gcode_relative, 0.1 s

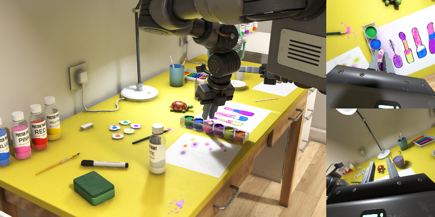R 537 -192 168, 89 46 -7, 42 -86 -29, 33. L 494 0 56, 34 -7 -94, -20 -98 0, 14. Camera -398 806 591, 75 -53 -40, -57 -82 1

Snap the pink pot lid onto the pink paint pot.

T2 G91 G1 X0.0 Y0.4 Z-3.3
